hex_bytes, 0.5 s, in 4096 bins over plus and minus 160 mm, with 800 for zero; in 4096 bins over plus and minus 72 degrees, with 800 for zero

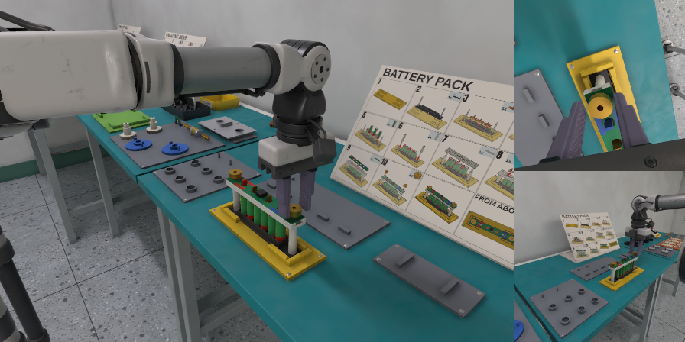R 58 307 483, 0 100 0, -86 0 -51, 32. Base. Camera 409, -1 45 89, 100 1 0

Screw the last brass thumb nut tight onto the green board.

7FF80080E8018001C8B50800800800
